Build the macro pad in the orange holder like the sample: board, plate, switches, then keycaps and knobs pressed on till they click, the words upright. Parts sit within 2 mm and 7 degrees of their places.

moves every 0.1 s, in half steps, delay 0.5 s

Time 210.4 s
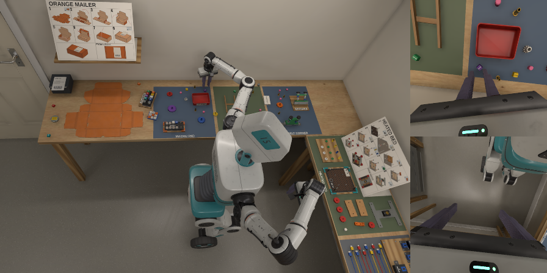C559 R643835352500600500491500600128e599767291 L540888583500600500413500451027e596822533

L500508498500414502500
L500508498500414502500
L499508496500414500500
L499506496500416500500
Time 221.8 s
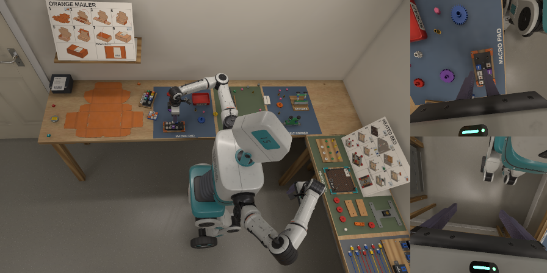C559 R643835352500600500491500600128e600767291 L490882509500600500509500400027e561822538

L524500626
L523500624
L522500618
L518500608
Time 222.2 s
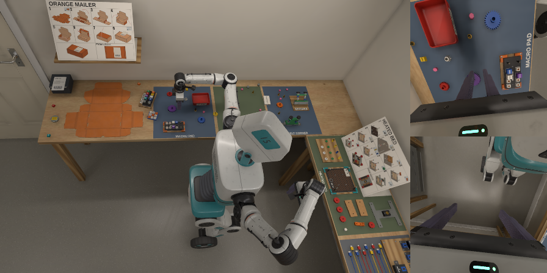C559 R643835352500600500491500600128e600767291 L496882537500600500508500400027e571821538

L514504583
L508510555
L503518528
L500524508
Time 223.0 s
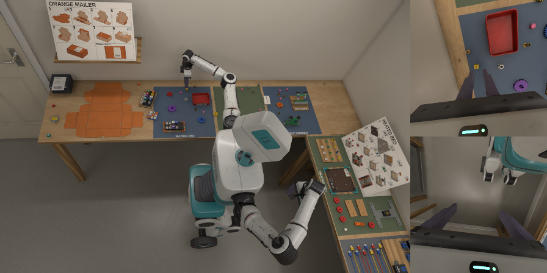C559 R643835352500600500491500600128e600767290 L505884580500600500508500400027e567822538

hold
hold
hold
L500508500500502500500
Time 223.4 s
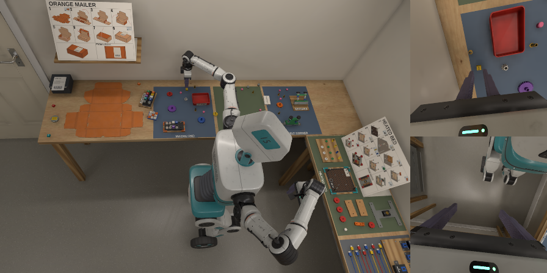C559 R643835352500600500491500600128e600767291 L505887581500600500509500400027e567822538

L502518500500504500500
L504532499500508500500
L506542499500510500500
L504540499500508500500
L500534498
L500524500
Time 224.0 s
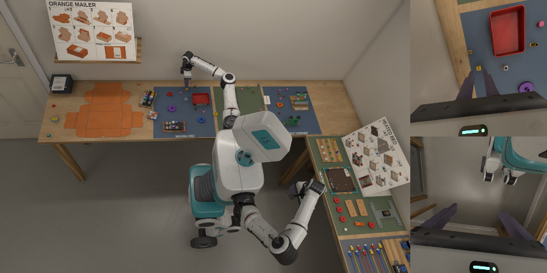C559 R643835352500600500491500600128e600767291 L505888581500600500507500400027e567822538

L500514500
L500506500
hold
hold
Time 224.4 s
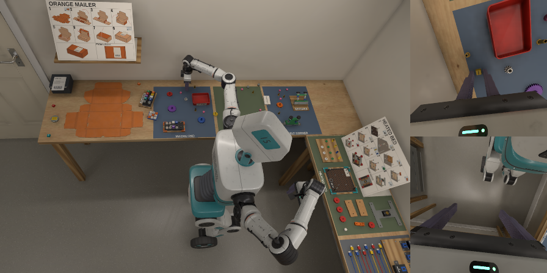C559 R643835352500600500491500600128e600767291 L506897580500600500502500400027e567822538

L498504500500500500473
hold
hold
hold
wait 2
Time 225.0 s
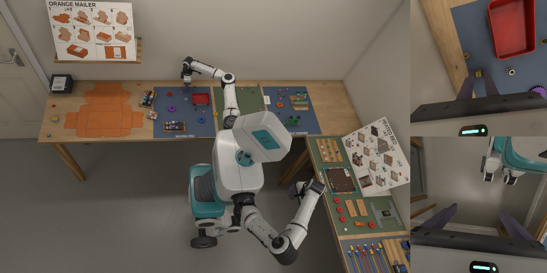C559 R643835352500600500491500600128e600767291 L506898580500600500501500400027e567822538

L500498500
L500490500
L500466500
L500440500
L497432493
L492440477
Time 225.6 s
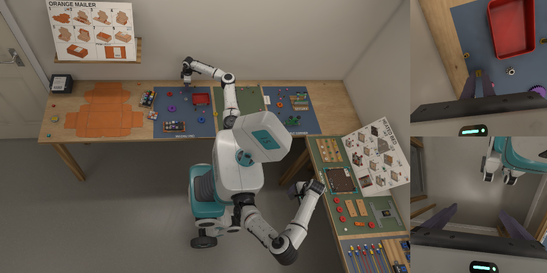C559 R643835352500600500491500600128e600767291 L506898580500600500502500400017e567822538

L485460454500498500500
L478482429
L472496408498498498500
L468502394498496498500
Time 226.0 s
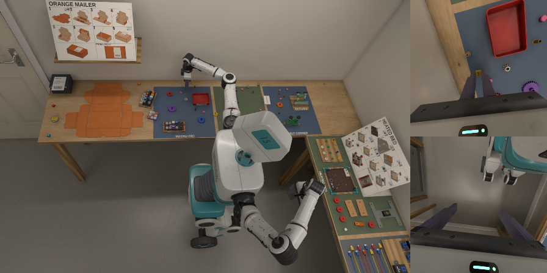C559 R643835352500600500491500600128e600767291 L505887580500600500501500400017e568822538

L467502388
L466500386498496500500
L464500387
L462502387498496500500
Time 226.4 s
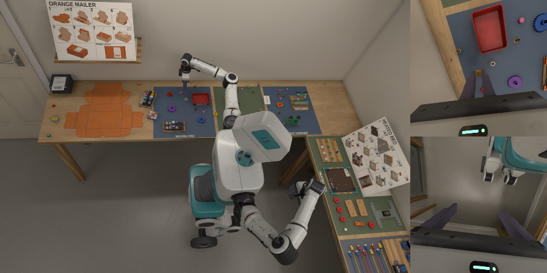C559 R643835352500600500491500600128e600767291 L501882565500600501503501400017e571821538

L464502387
L466500386498498500500
L467500392498496500500
L469500402
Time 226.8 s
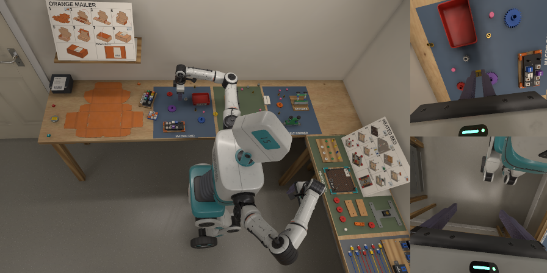C559 R643835352500600500491500600128e600767291 L493882540500600501505501400017e568822538

L475502421
L482508446498498500500
L490516469
L498522488
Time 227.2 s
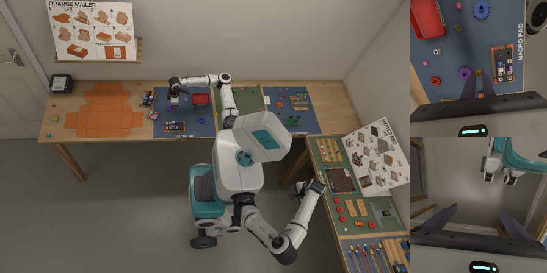C559 R643835352500600500491500600128e600767291 L485882516500600501508501400017e557823537

L499518496
L500508500
hold
hold
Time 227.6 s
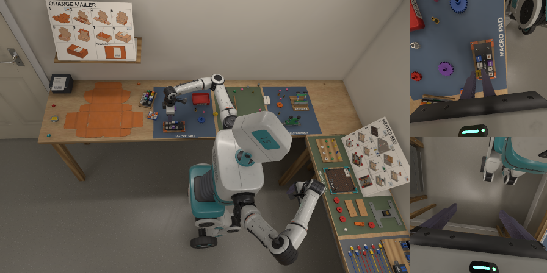C559 R643835352500600500491500600128e600767291 L481884503500600500509500400017e549824535

hold
hold
hold
hold
L498506500
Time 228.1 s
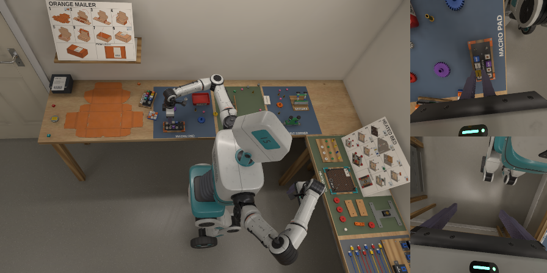C559 R643835352500600500491500600128e600767291 L481886502500600500509500400017e549824535

L498512500
L498516498502500498500
L500518498
L500516500
L500510502
L500506500
L500504500
hold
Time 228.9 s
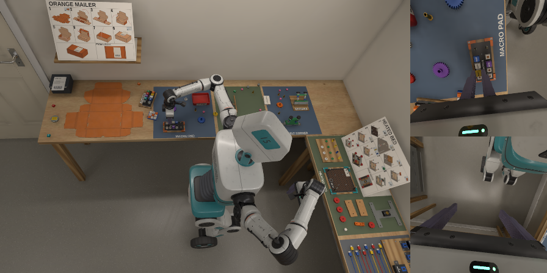C559 R643835352500600500491500600128e600767291 L481889502501600501509501400017e548825535

L500504500
hold
hold
L500504500500500500510
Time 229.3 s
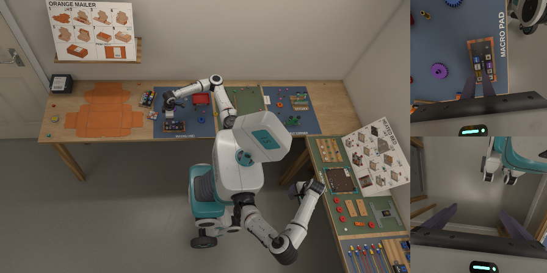C559 R643835352500600500491500600128e600767291 L481891502500600501509501400017e548825535

L500504500500500500506
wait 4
L500494500
L502486500
L502480500
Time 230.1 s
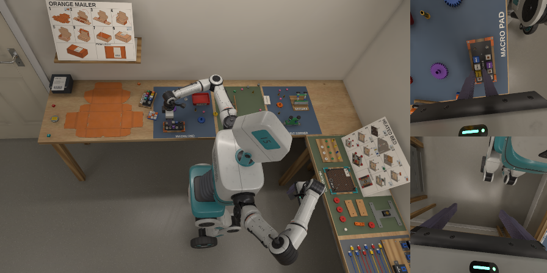C559 R643835352500600500491500600128e600767291 L481891502501600501509501400023e548825535

L502478500
L502484500
hold
L500498500
L500500500500500500477
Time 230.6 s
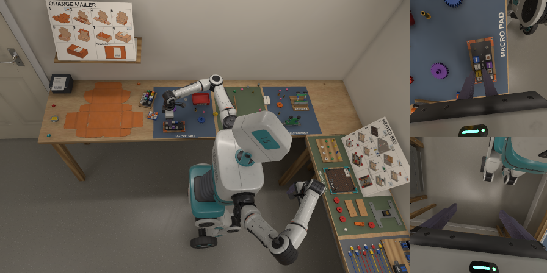C559 R643835352500600500491500600128e600767291 L481889502500600501509501400023e548825535

hold
hold
hold
hold
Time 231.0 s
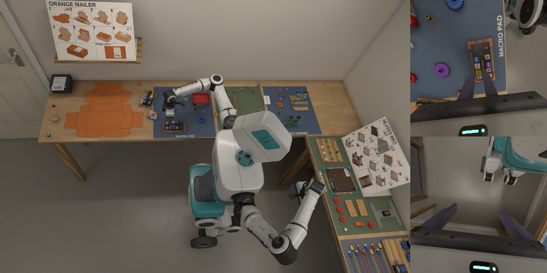C559 R643835352500600500491500600128e600767291 L481886502500600501509501400023e548824535

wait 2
L500506500
L500512500
L500520502
L500524500
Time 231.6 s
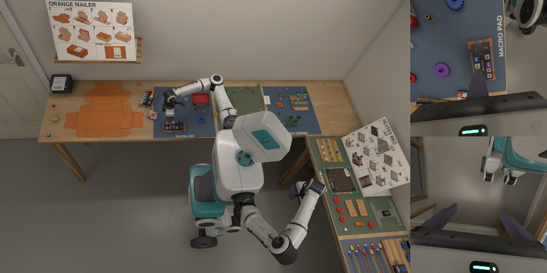C559 R643835352500600500491500600128e600767291 L481887502500600501509501400000e548824535

L500528500
L500532502
L500532502
hold
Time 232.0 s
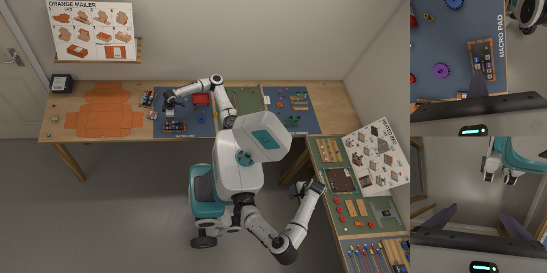C559 R643835352500600500491500600128e600767291 L481888502500600501509501400000e548824535

hold
L500516502
L500498502500500498527
L500486500
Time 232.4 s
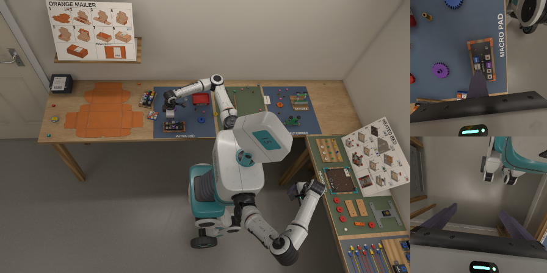C559 R643836352500600500491500600128e600767290 L481889502500600501509501400000e549824535

L500474500
L500470500
L500474500
L500484500
hold
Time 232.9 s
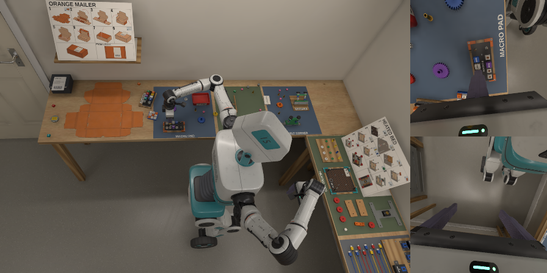C559 R643835352500600500491500600128e600767291 L481887502501600501509501400004e548825535

hold
hold
hold
B495500500
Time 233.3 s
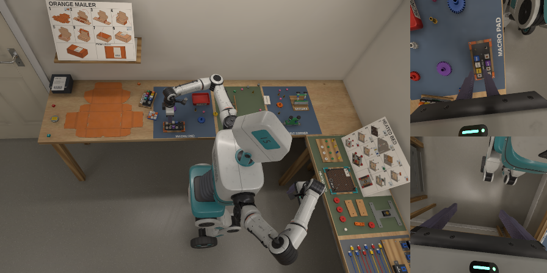C559 R643835352500600500491500600128e600767291 L481882502500600501509501400027e548824535

B489500500
B483500500
B478500500
B472500500
B467500501
B462500501
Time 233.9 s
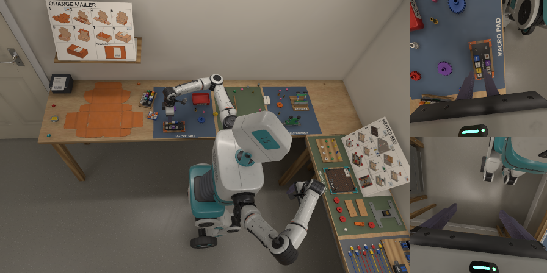C559 R642836352500600500491500600128e597767290 L480882502500600501509501400027e546824535

B457500500
B453500500
B449500500
B445500501
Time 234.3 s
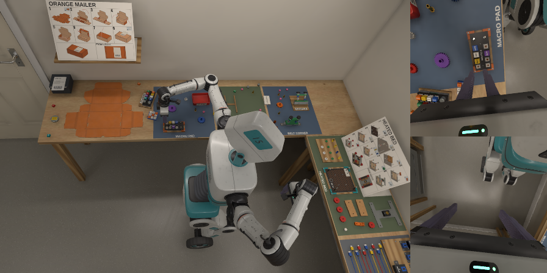C559 R631835351500600500491500600128e586767289 L470882501500600501509501400027e534824534

B441500501
B438500500
B436500500
B433500501
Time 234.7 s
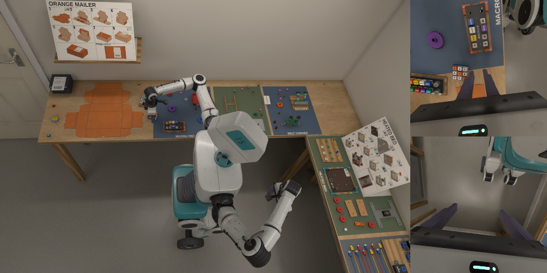C559 R611835349500600500491500600128e565767287 L450882499500600501509501400027e513824532

B431500501
B430500500
B429500500
B428500501
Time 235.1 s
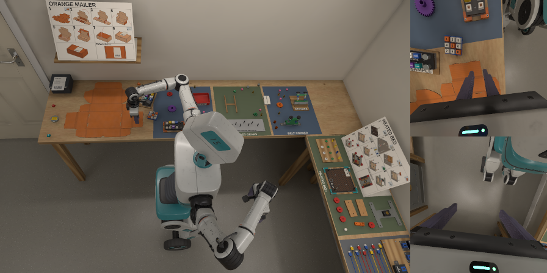C559 R585835347500600500491500600128e538767285 L423882497500600501509501400027e486824529

B427500501
B428500501
B429500500
B430500500
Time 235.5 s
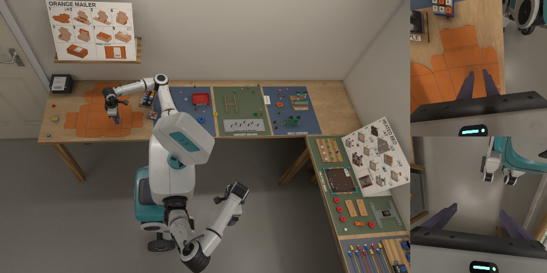C559 R554835344500600500491500600128e507767282 L392882494500600501509501400027e455824526

B431500501
B433500501
B436500501
B439500500
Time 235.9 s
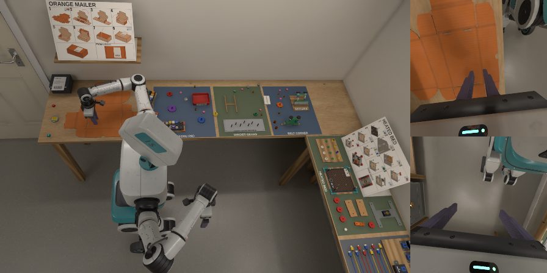C559 R522835341500600500490500600128e476767279 L360882490500600501510501400027e422824523

B442500500
B446500500
B450500501
B454500501
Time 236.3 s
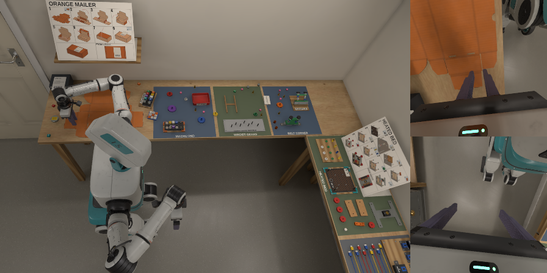C559 R492835338500600500490500600128e446767276 L329882487501600501510501400027e392824520

B458500500
B463500500
B468500500
B473500500
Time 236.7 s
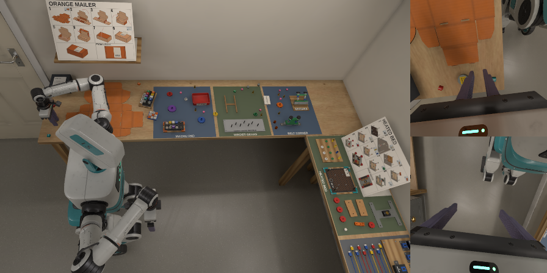C559 R467835336500600500490500600128e422767274 L304882484501600501510501401027e368824518

B479500500
B484500501
B490500500
L500500500 B496500500
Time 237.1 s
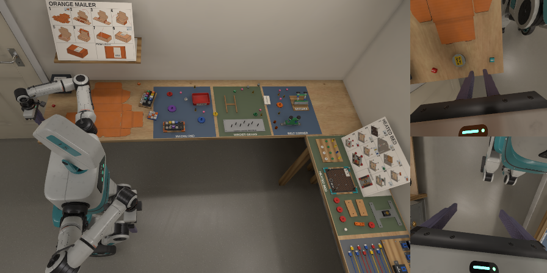C559 R449835334500600500490500599128e405767272 L286882482501600501510501401027e351824516

hold
hold
hold
hold
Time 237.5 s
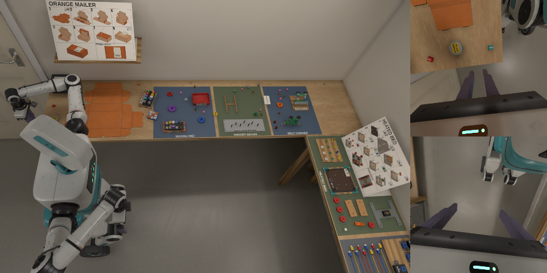C559 R441835333500600500490500599128e398767271 L277882481501600501510501401027e343824515

L501500504
L505500513
L510500533498500500500
L514500554
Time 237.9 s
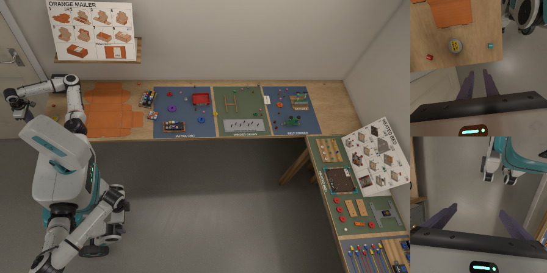C559 R440835333500600500490500599128e398767271 L277882481500600501510501401027e343824515

L521502579
L526502597
L528500605
L528500607
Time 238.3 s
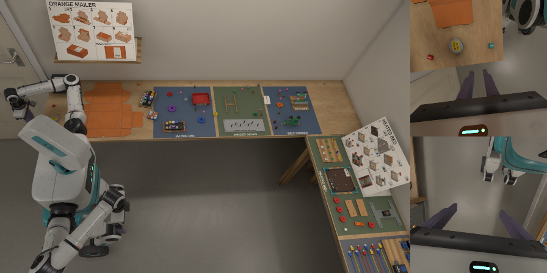C559 R440835333500600500490500599128e398767271 L278882484500600501510501401027e346823516

L527504599
L524508585
L517526560502502500500
L511542537
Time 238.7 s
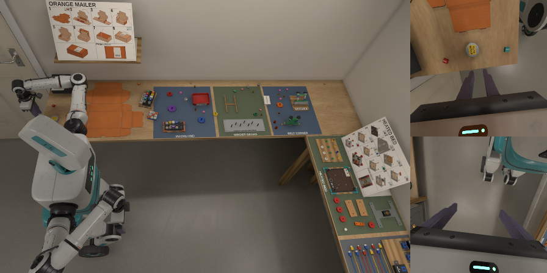C559 R440835333500600500490500599128e398767271 L283882502500600500510500401027e357822518

L503538518
L501526506
L500514500
hold
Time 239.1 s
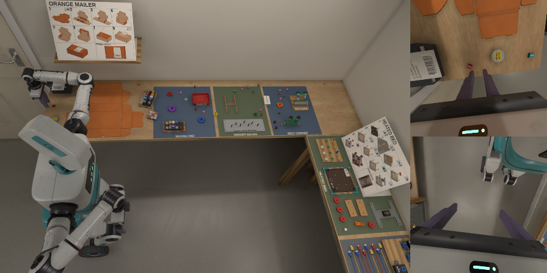C559 R440835333500600500490500599128e398767271 L288884522500600499510499401027e363821518

hold
hold
hold
hold
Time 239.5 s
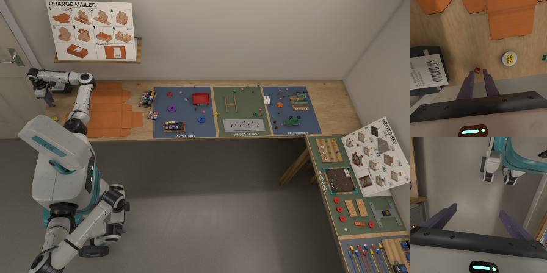C559 R440835333500600500490500599128e398767271 L289891526501600500509500400027e364821518

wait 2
L500500500500496502500
L500500500500488502500
L500502502500472500500
L501504504500452498500
L501506504500434500500
L501506504500422500500
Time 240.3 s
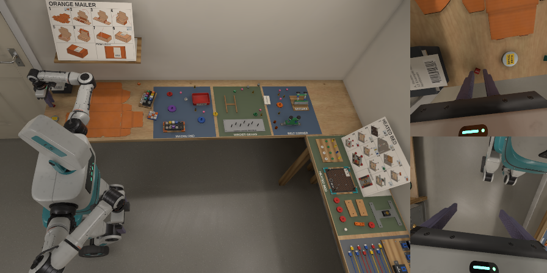C559 R440835333500600500490500599128e398767271 L289891526500600500510500400027e364821518

L501504504500418500500
L498504502500422500500
L498506502500440500500
L498508502500458500500
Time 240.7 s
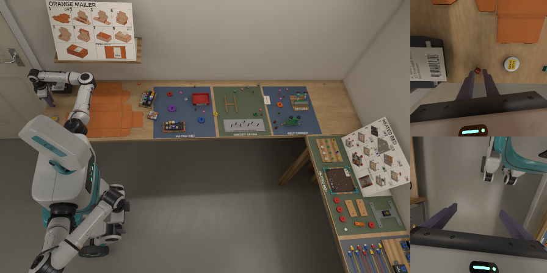C559 R440835333500600500490500599128e398767271 L289892526500600500537500407027e364821518

L500518502500478500500
L500526500500492500500
L500524500
L500516500
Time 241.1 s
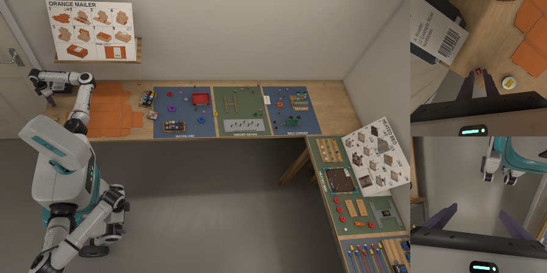C559 R440835333500600500490500599128e398767271 L289893527500600500582500443027e364821518

hold
L500504500
hold
hold
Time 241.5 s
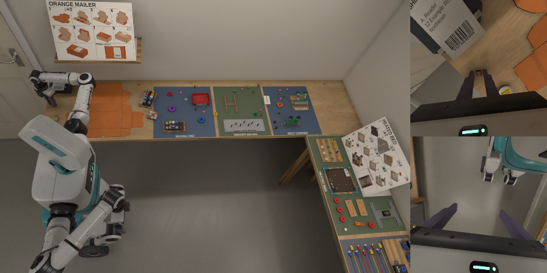C559 R440835333500600500490500599128e398767271 L289897527500600500590500456027e363821518

L500504500500500500473
hold
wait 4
L500496500
L500484500
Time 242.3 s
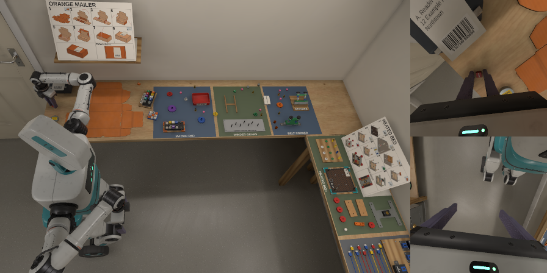C559 R440835333500600500490500599128e398767271 L289898527500600500590500456027e363821518

L499472494
L501468486
L504474465
L506488436
L509494409
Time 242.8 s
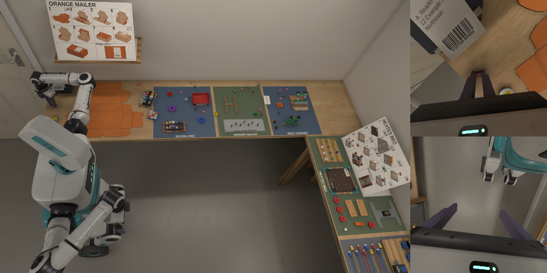C559 R440835333500600500490500599128e398767271 L289898527500600500590500456017e364821518

L510490392
L509472399
L507444419
L509424449498502498500
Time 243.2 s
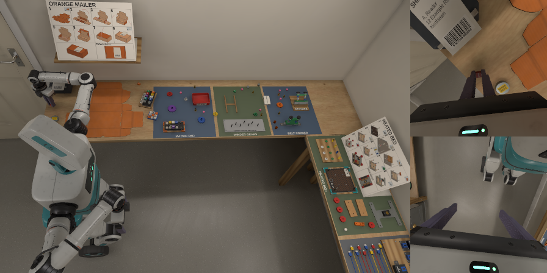C559 R440835333500600500490500599128e398767271 L290892521500600500590501456017e365821518

L512416479498506498500
L531426500498518500500
L558450516500536500500
L584472527500552498500
